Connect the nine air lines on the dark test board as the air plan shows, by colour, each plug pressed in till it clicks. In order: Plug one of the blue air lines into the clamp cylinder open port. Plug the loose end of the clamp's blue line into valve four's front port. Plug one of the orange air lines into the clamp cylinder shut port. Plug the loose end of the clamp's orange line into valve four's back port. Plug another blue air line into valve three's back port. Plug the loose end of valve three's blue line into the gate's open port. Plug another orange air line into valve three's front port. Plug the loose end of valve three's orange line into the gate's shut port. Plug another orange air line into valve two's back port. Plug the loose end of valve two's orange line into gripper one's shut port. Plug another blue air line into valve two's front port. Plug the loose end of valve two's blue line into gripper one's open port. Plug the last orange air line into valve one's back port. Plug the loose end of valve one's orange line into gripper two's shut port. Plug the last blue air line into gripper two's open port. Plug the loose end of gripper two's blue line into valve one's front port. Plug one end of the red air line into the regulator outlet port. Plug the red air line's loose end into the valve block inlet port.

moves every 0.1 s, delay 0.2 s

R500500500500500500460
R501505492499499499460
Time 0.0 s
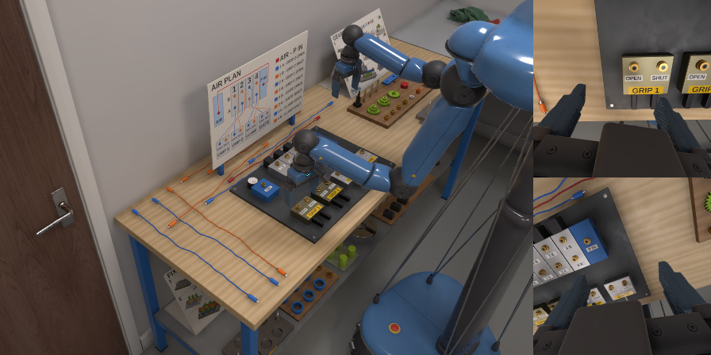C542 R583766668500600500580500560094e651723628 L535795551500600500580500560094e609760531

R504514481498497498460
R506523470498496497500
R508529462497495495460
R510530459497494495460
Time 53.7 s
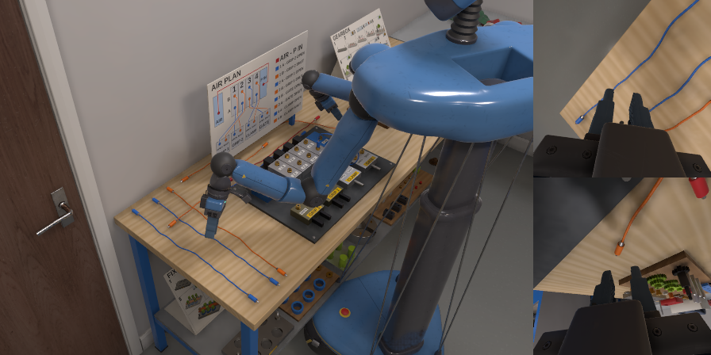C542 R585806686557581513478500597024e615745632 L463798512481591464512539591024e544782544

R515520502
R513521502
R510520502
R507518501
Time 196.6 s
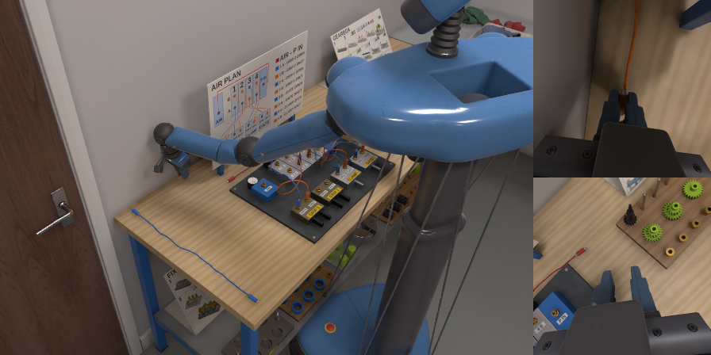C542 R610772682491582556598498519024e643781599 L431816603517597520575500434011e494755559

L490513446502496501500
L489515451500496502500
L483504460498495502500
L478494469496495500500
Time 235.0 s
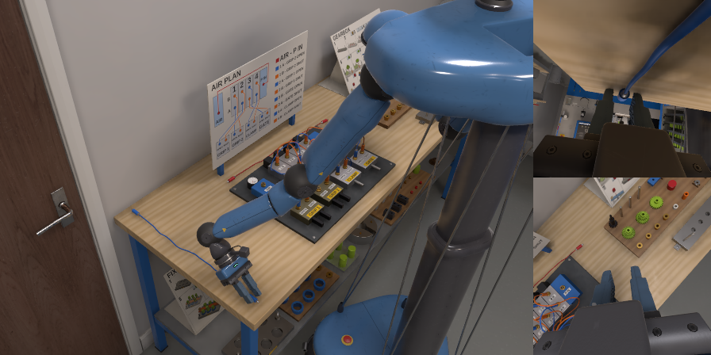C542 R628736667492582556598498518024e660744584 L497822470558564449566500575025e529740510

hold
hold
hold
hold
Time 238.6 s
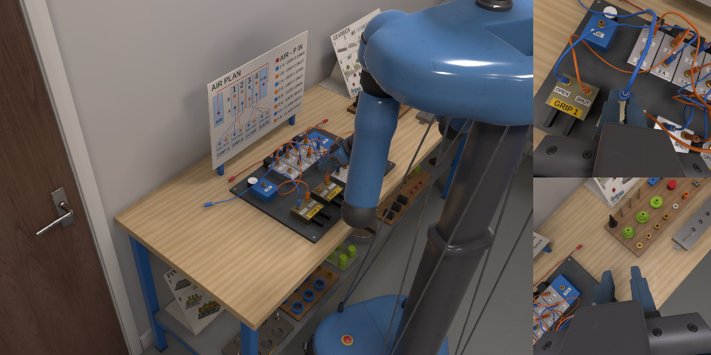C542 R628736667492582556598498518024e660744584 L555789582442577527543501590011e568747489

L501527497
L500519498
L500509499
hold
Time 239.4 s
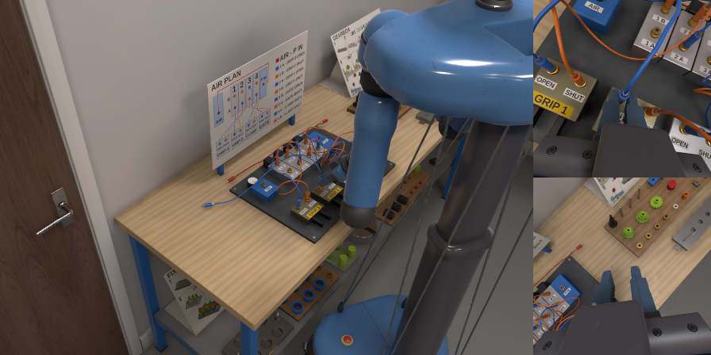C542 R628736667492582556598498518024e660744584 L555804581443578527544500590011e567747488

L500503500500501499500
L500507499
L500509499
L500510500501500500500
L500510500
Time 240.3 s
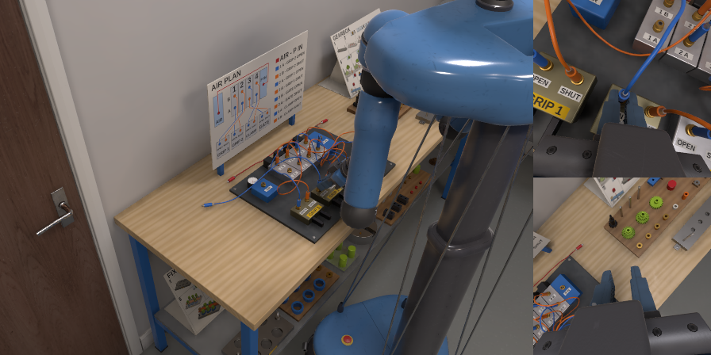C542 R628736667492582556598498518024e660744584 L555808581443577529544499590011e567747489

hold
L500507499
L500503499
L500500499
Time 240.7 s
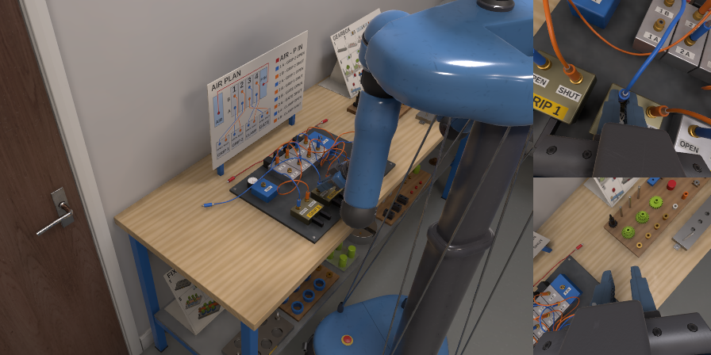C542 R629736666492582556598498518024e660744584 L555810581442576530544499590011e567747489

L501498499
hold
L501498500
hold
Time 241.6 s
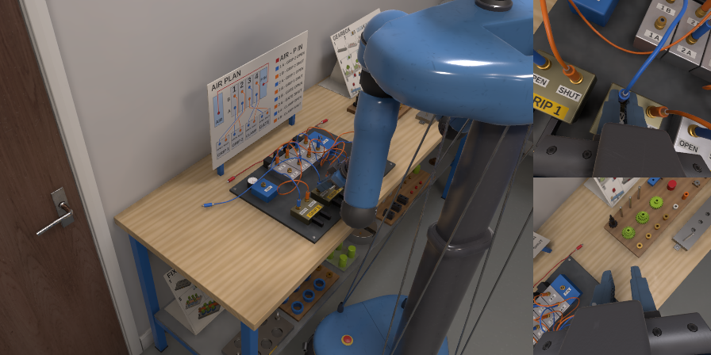C542 R628736667492582556598498518024e660744584 L555810581444578528544499590011e567747489

hold
L500500500500500500513
hold
hold
hold
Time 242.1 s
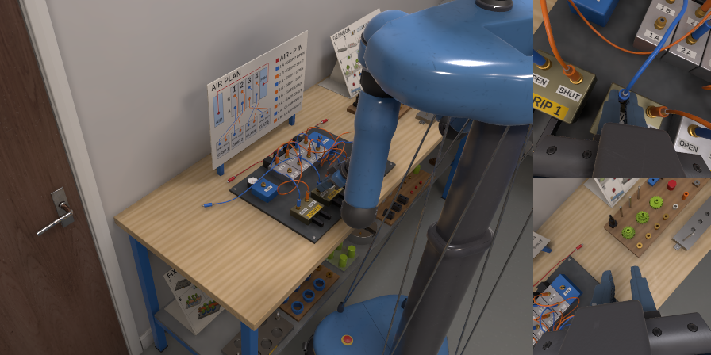C542 R628736667492582556598498518024e660744584 L555810581444578528544499590011e567747489

hold
hold
L503495498
L510483495
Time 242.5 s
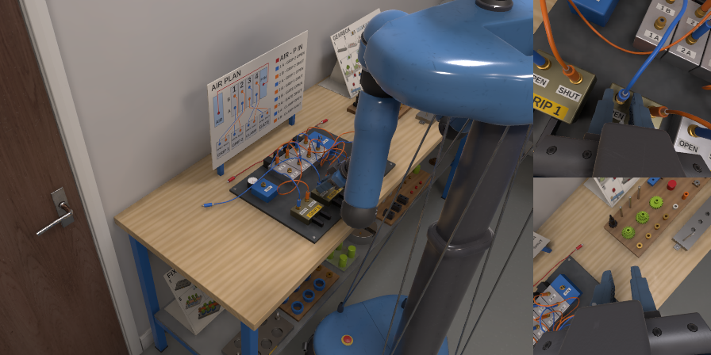C542 R628736667492582556598498518024e660744584 L555810581444578528544499590024e567747489

L517470493
L519459492
L516450493499501501500
L509442496497502503500
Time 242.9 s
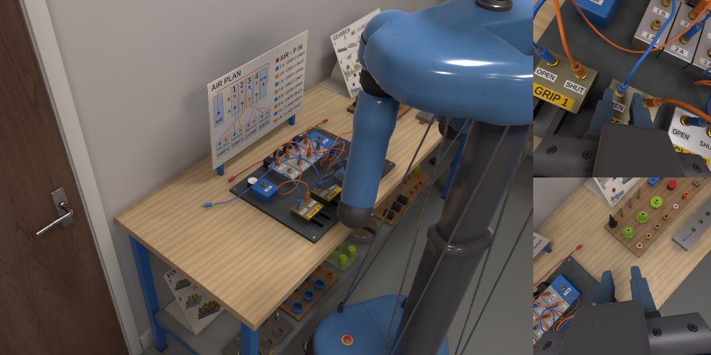C542 R628736667492582556598498518024e660744584 L559803579444578528544499590024e564747488

L497444500492505505500
L481458506483511510500
L468472509476516514500
L462483510472518513500
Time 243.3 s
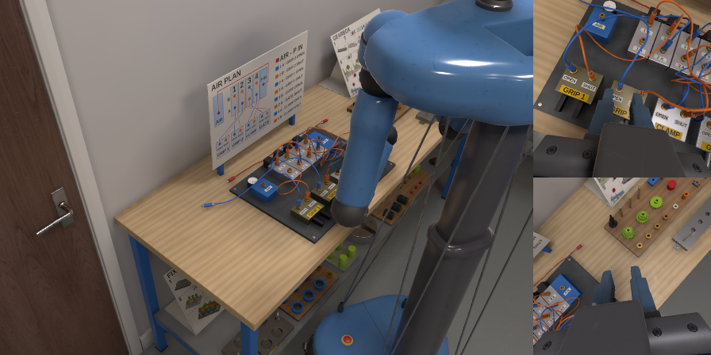C542 R628736667492582556598498518024e660744584 L563779577442577527548506587024e562747490

L458491509470519512500
L453496507469519510500
L449500505469520507500
L445503502468520504500
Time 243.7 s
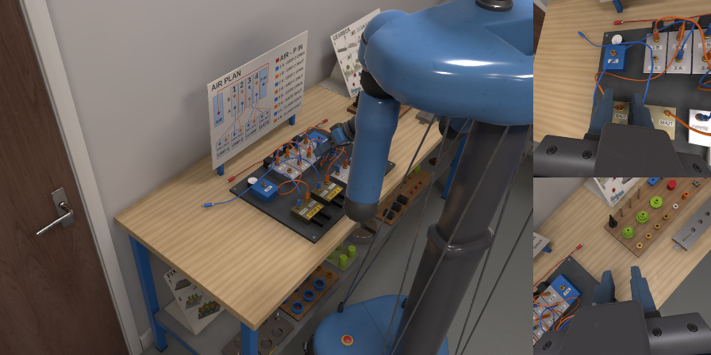C542 R628736667492582556598498518024e660744584 L547771581433573513564547561024e571750498

L442507499468521502500
L439511497469522499500
L438514495469523498500
L438518493469524498500
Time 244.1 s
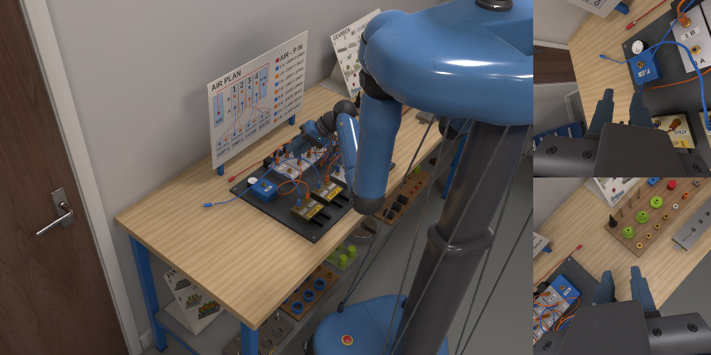C542 R628736667492582556598498518024e660744584 L524773582431572500572569512024e577752506

L440521491469526497500
L444524491469526496500
L449526492470526496500
L455528493472525495500
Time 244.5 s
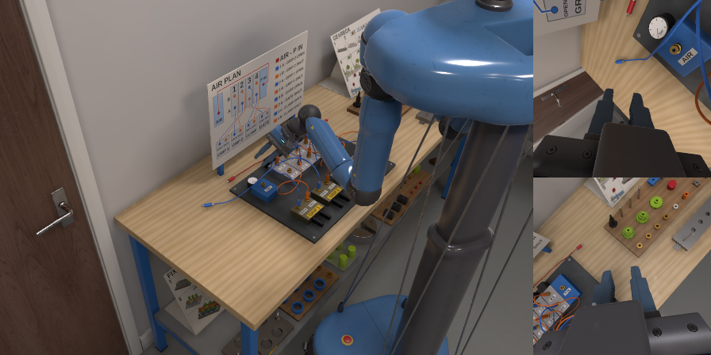C542 R628736667492582556598498518024e660744584 L501779580432573491570561462024e576752517

L460529493475523495500
L465529494478521495500
L471529494481518496500
L477528495486514497500
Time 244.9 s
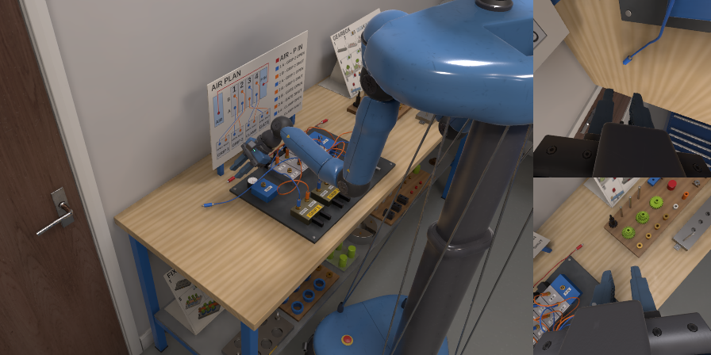C542 R628736667492582556598498518024e660744584 L477793577433572485547525415024e569752525

L484526496490510498500
L490522497494506498500
L494516498
L497508499500501500500
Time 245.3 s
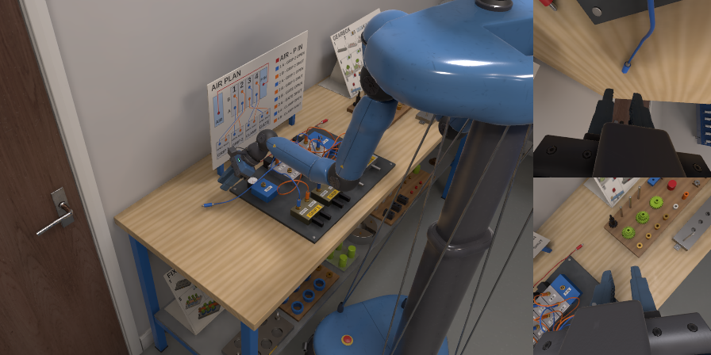C542 R628736667492582556598498518024e660744584 L468804575433572483529504404024e563751530

hold
hold
L493504497500501500500
L486509495499503500500
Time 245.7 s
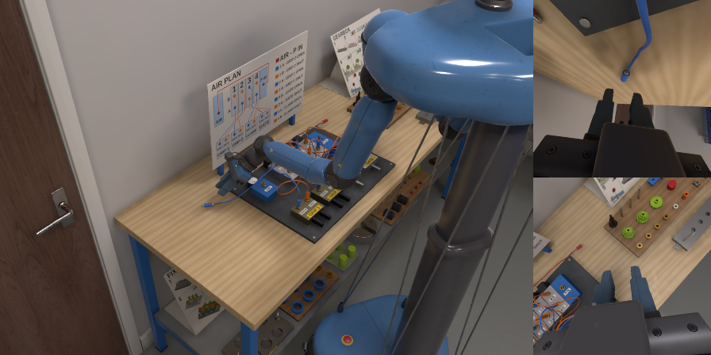C542 R628736667492582556598498518024e660744584 L465809575433572483525500403024e561750531

L482512494
L482513493500502500500
L483514494
L486515495500501500500
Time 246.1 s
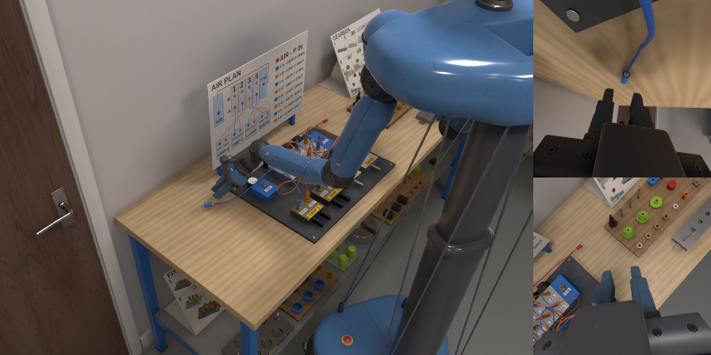C542 R628736667492582556598498518024e660744584 L460813573433572484523500403024e558750532

L490515496
L494514498
L497510499
L499507499
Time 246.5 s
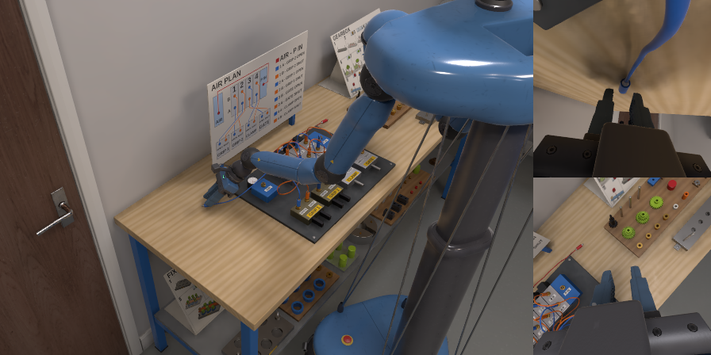C542 R628736667492582556598498518024e660744584 L454820571432572485521499402024e553748534

hold
hold
hold
hold
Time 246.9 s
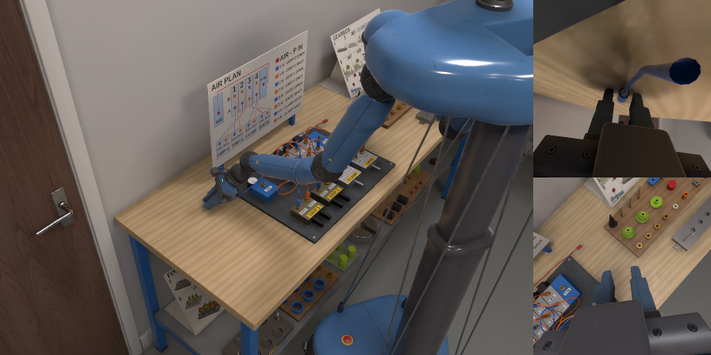C542 R629736667492582556598498518024e660744584 L453822570432572485521500402024e551747535

L500502500500500500476
hold
hold
hold
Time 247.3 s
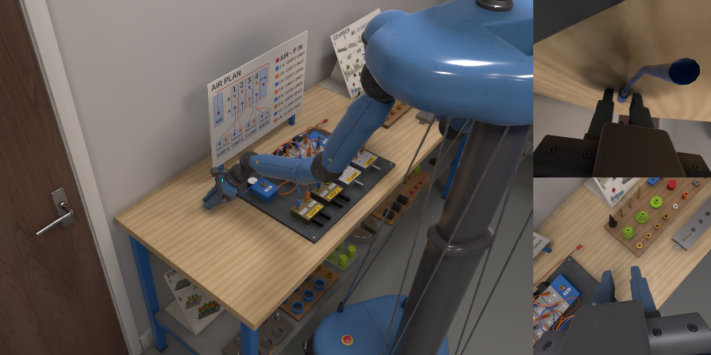C542 R628736667492582556598498518024e660744584 L453822570432572485521500402024e551747535

hold
hold
L499502500
hold
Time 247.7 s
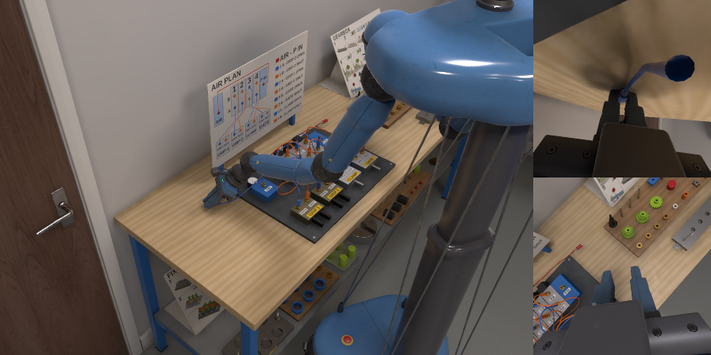C542 R629736667492582556598498518024e660744584 L453822570432572485521500402011e551747535

hold
L499489500
L502474501501499499500
L511462504505495497500
L522458507510492494500
L537460512516488489500
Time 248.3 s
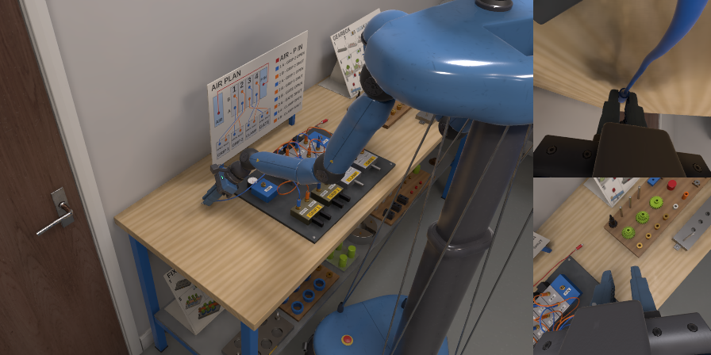C542 R628736667492582556598498518024e660744584 L454817571433572485522500402011e554748534

L548465518521485484500
L553469524524486481500
L554470527525487479500
L553469528524489478500
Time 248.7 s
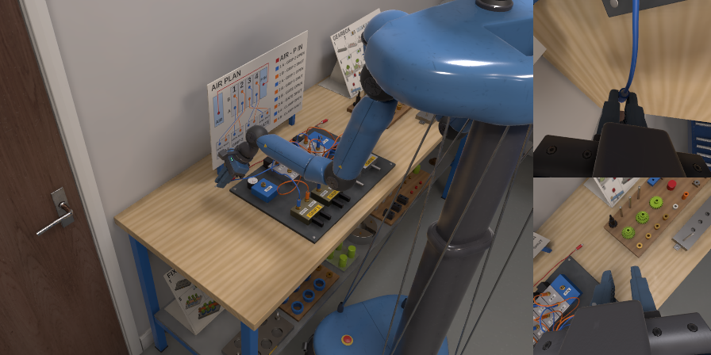C542 R628736667492582556598498518024e660744584 L468800576447584493539517410011e561750529

L552467528523491478500
L552464528522493477500
L553462527521495475500
L555463525519498472500
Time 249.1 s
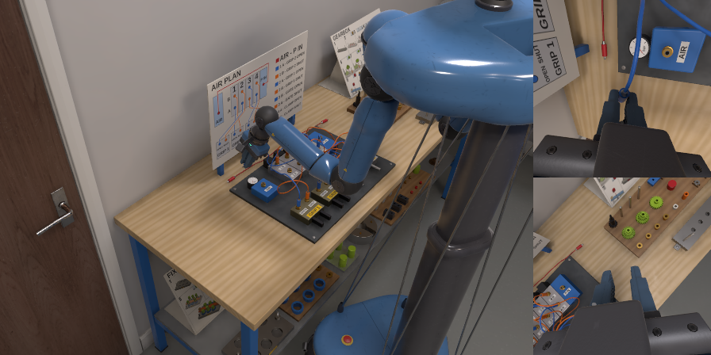C542 R628736667492582556598498518024e660744584 L489788586470594515559531425011e565751526

L555468524517501469500
L549486524515504466500
L540507523512506466500
L526528517508505474500
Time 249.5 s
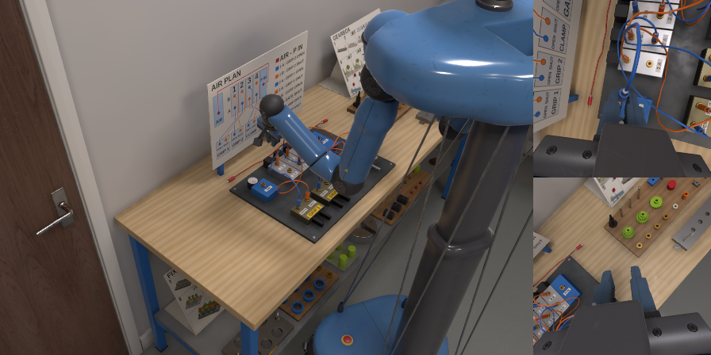C542 R628736667492582556598498518024e660744584 L515771598510589545575523438011e565751526

L513543510504502484500
L505547505502500492500
L502543501501500497500
L502537499
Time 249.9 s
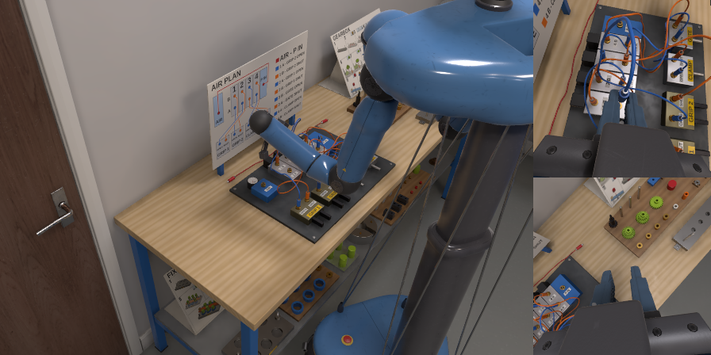C542 R628736667492582556598498518024e660744584 L528781606545572553575501434011e564751526

L501532498
L501526498
L501519499
L500510499
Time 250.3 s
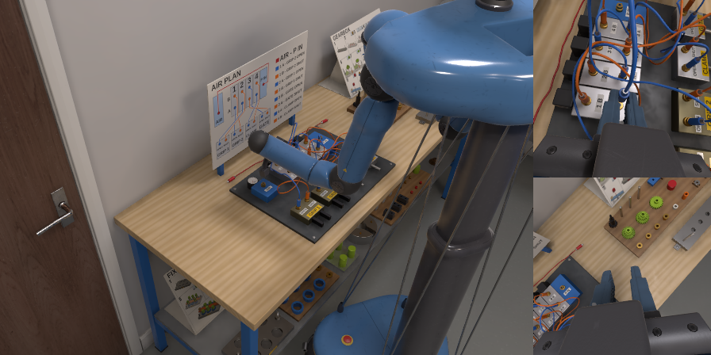C542 R628736667492582556598498518024e660744584 L528798606547570553575500434011e564751526

hold
hold
hold
hold
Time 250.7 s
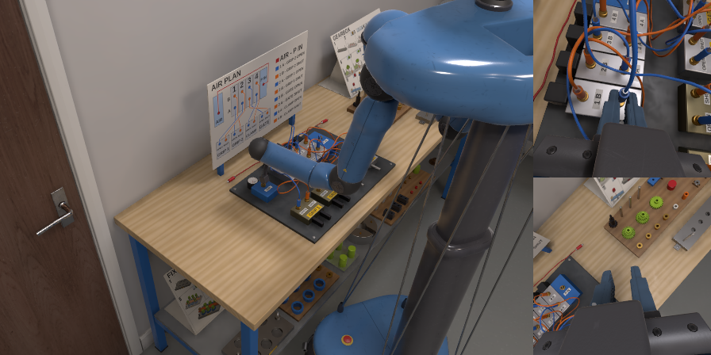C542 R628736667492582556598498518024e660744584 L528803605547570553575500434011e564751526

L501504500
L501509500
L500510501
L499509500
L500510500499500501500
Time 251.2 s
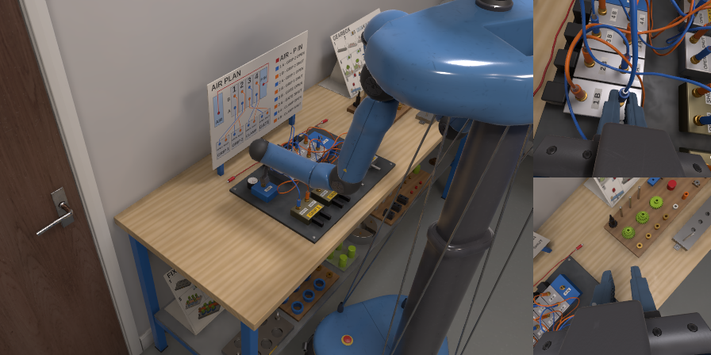C542 R628736667492582556598498518024e660744584 L529805605547570553575500434011e564751526

L500512500
L500514500
L500516500
L500513500
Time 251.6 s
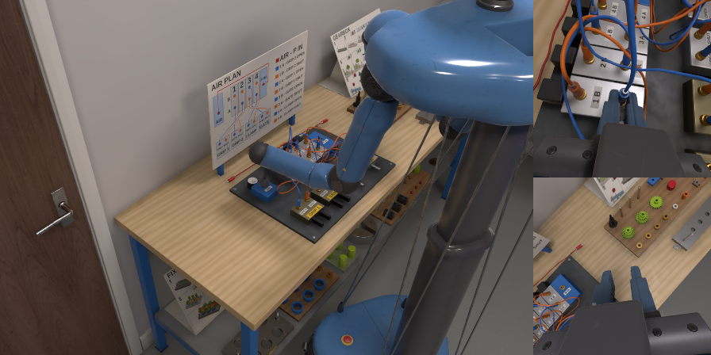C542 R628736667492582556598498518024e660744584 L529808606547570553575500434011e563751527

hold
L500508500
L500504500
L500501500
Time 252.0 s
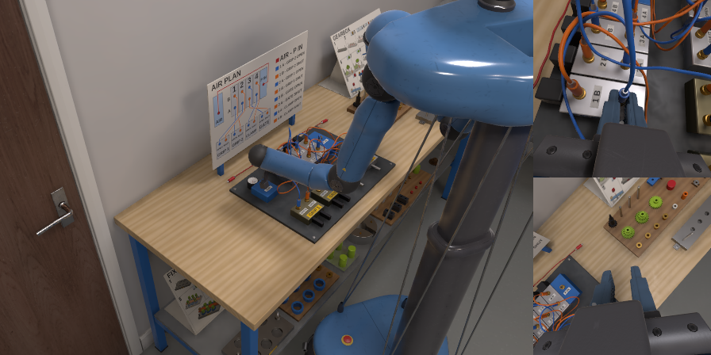C542 R629736666492582556598498518024e660744584 L529809606548569555575501434011e562751527

L500499500
hold
hold
hold
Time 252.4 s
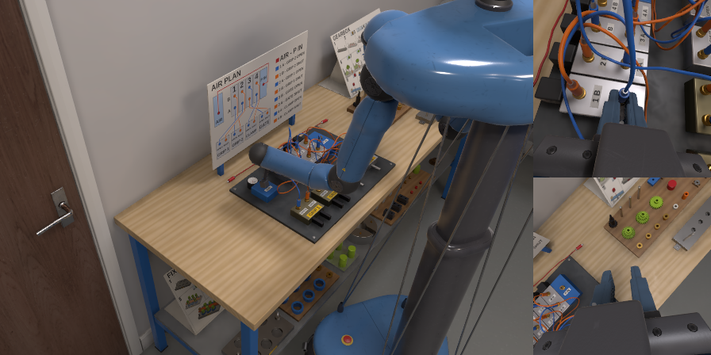C542 R628736667492582556598498518024e660745584 L529809606547571553575500434011e563751527

hold
hold
L500499500501500500513
hold
hold
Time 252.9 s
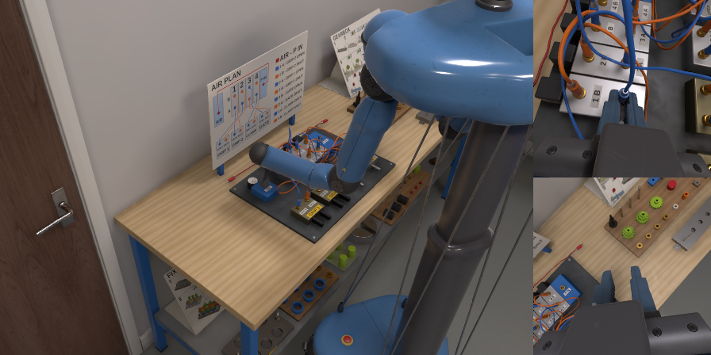C542 R628736667492582556598498518024e660744584 L529809606546571553575500434011e563751527

hold
hold
hold
L497494496
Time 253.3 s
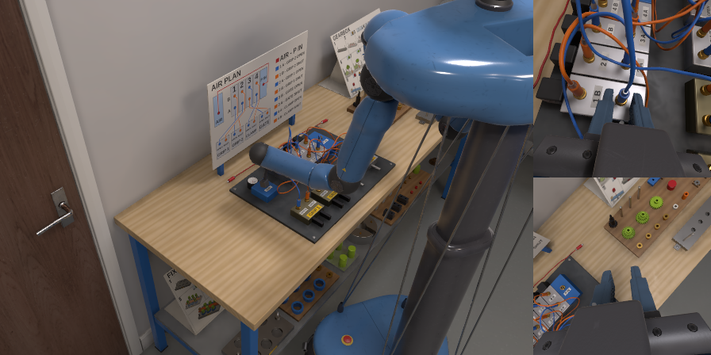C542 R628736667492582556598498518024e660744584 L529809606546571553575500434024e563751526

L490483489
L485470484
L484457482
L486447485499500500500
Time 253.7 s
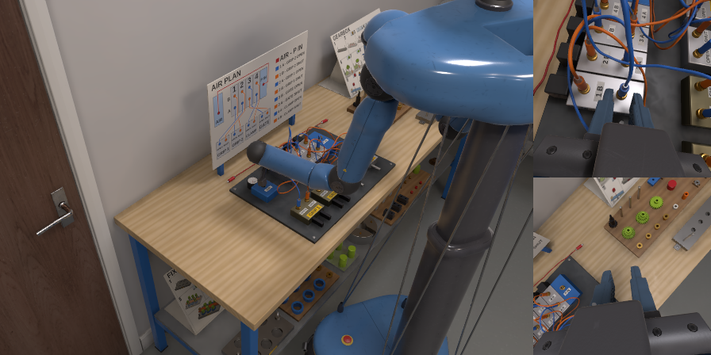C542 R628736667492582556598498518024e660744584 L527805604546571553575500434024e563751526

L489440491498500501500
L484446501494500509500
L473461512486500521500
L463479520480501529500
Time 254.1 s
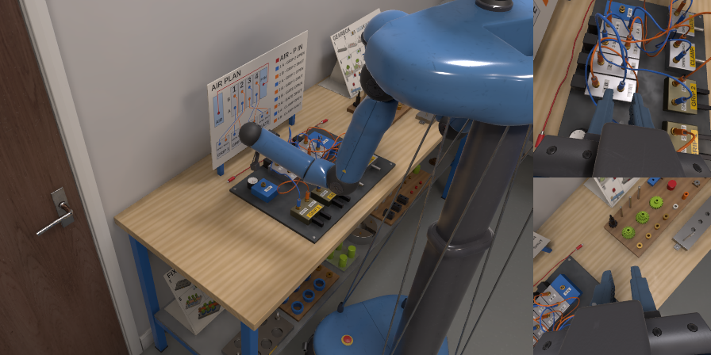C542 R628736667492582556598498518024e660744584 L519780597544573552576501435024e562751525

L458495523477503531500
L457507521475505532500
L459517518473506531500
L465527513473507529500
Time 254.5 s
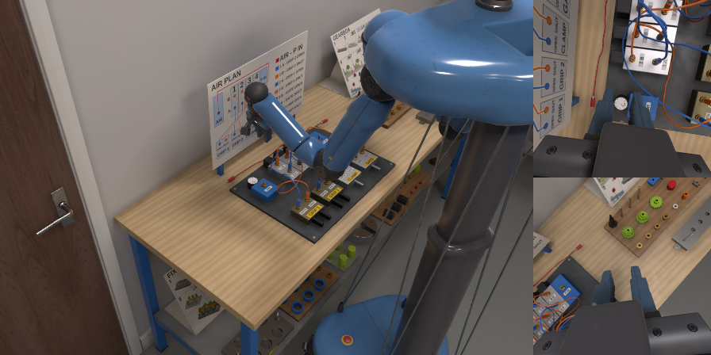C542 R628736667492582556598498518024e660744584 L503773606507597525571513430024e553747537

L472536508474509527500
L479541504476511523500
L485543501480512519500
L490541499485511514500
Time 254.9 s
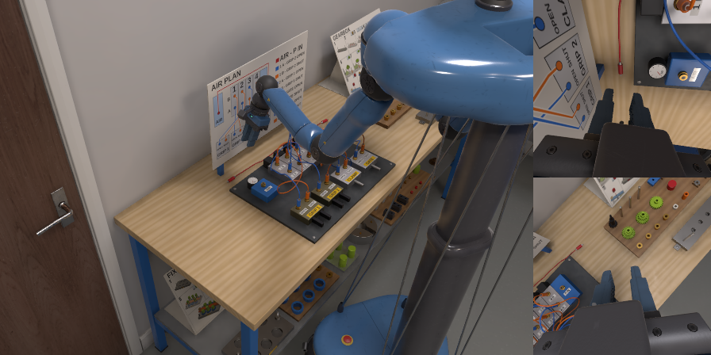C542 R628736667492582556598498518024e660744584 L490784611471595492559511420024e552743551

L494537498490509509500
L496531497494506505500
L498526496497504503500
L499517497
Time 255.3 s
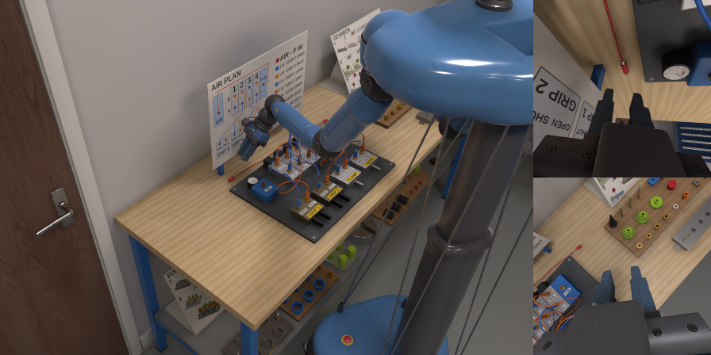C542 R628736667492582556598498518024e660744584 L485802611448582476543501410024e553741556

L500508499500501500500
hold
hold
L493505496
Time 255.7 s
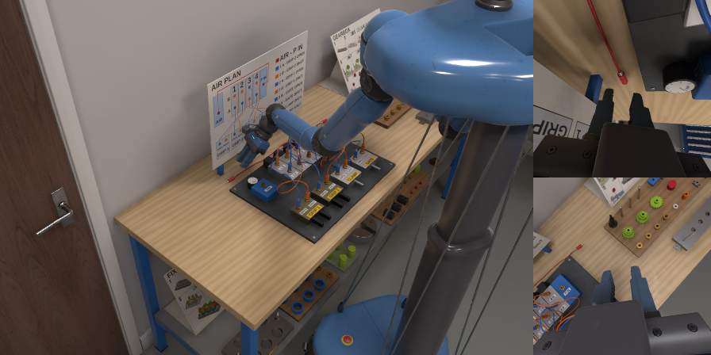C542 R628736667492582556598498518024e660744584 L484809610446581476541500409024e553740557

L486511493
L484514492
L484515493501500499500
L486516494
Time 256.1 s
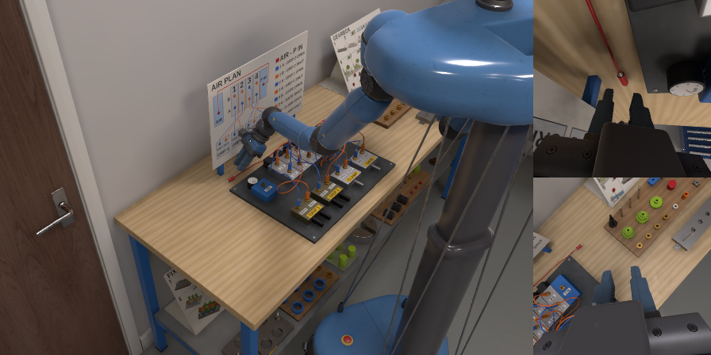C542 R628736667492582556598498518024e660744584 L480812608446581476541500409024e551740557

L488516495
L492516496
L495515497
L497511498
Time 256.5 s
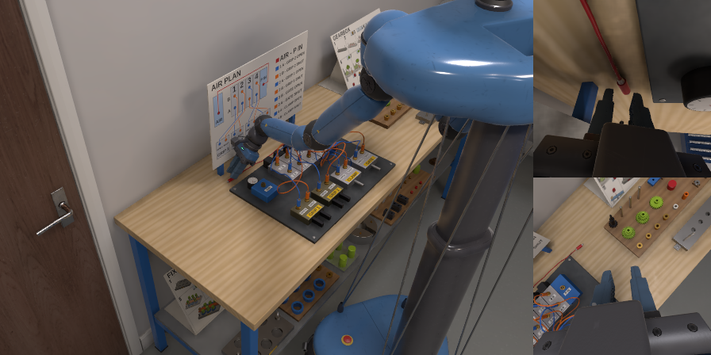C542 R628736667492582556598498518024e660744584 L475818606447581476541500409024e546736560

L499506500
hold
L500503500
hold
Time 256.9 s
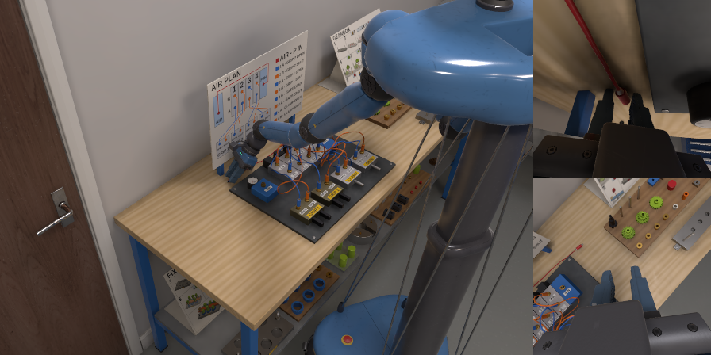C542 R629736667492582556598498518024e660744584 L473823605447581476541500409024e543733564

hold
L500503500500500500475
hold
hold
hold
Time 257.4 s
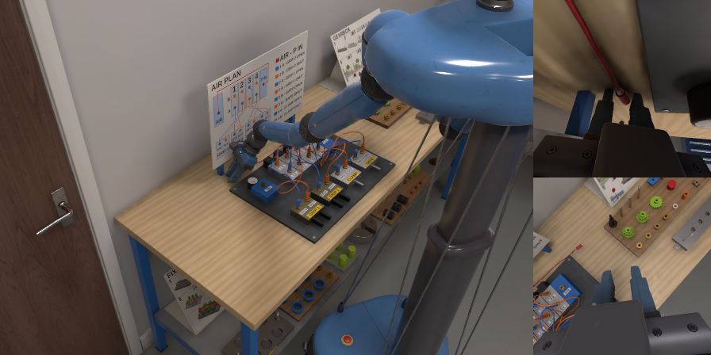C542 R629736667492582556598498518024e660744584 L473823605446581476541500409025e543732564

hold
hold
hold
hold
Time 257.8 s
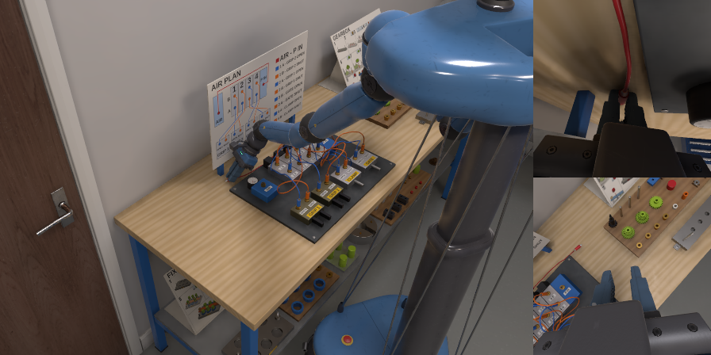C542 R629736666492582556598498518024e660744584 L473823605446581476541500409011e543732564

hold
L499493499
L498483497500500500500
L498473488499498500500
L500467478499497500500
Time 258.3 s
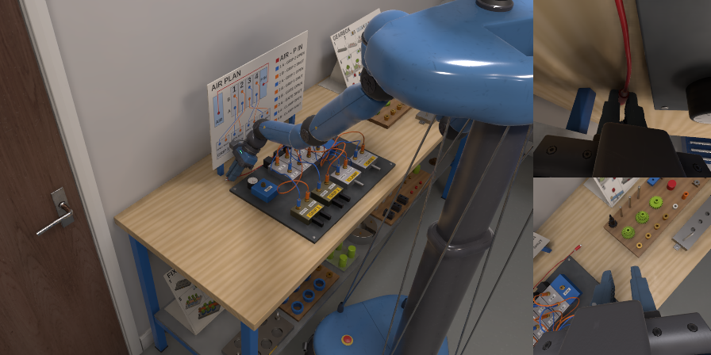C542 R628736667492582556598498518024e660744584 L473821605447581476541500409011e544734562

L501466465499495499500
L500467450498492497500
L497471441497491496500
L493474436497490496500
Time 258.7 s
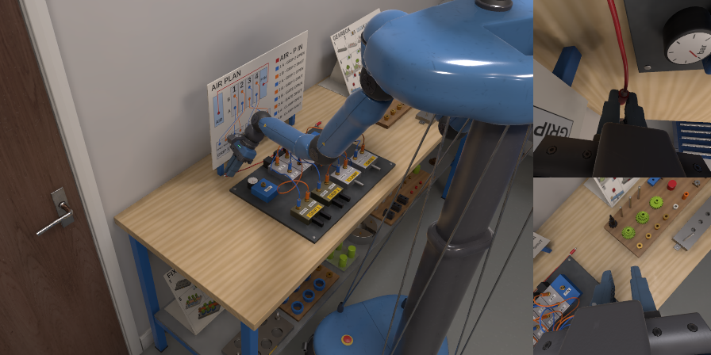C542 R628736667492582556598498518024e660744584 L473807594449582473546499411011e550743550

L490477438498490495500
L486477439499491496500
L481477441500492497500
L478478443501493498500
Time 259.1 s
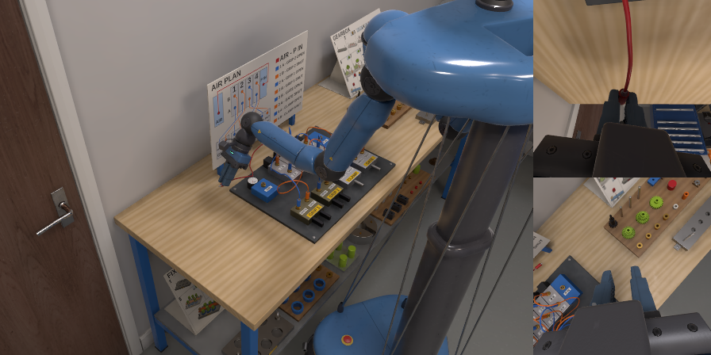C542 R628736667492582556598498518024e660744584 L469796567460584465557493418011e554747537

L474477444501494499500
L471478445501495500500
L469478446500496501500
L469479446500496501500
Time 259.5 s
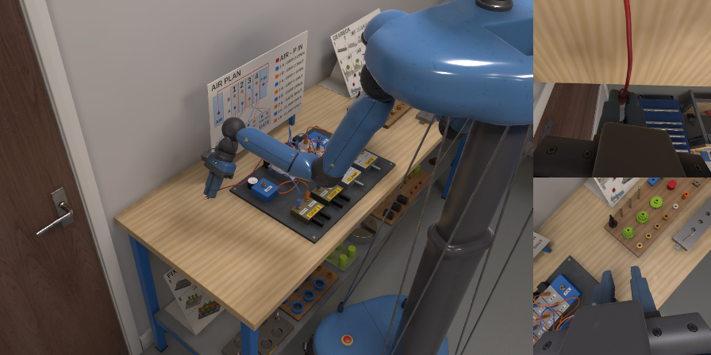C542 R628736667492582556598498518024e660744584 L460787545465586463564493424011e551748530

L469479445500496502500
L469480445500497503500
L470480445499497503500
L470480444498496503500
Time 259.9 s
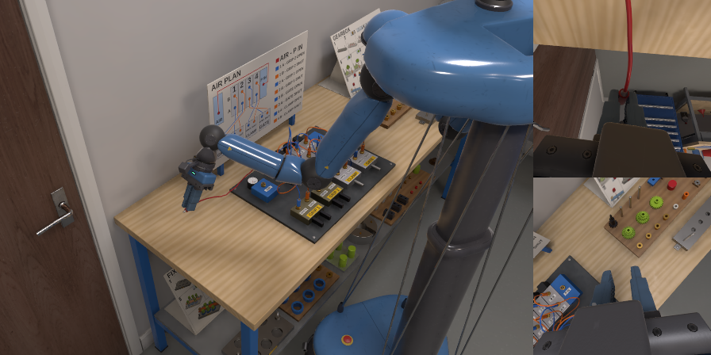C542 R628736667492582556598498518024e660744584 L446778521466586462569495428011e542746525

L471480445498496503500
L471481444499496503500
L471481444499495503500
L472481444498495502500
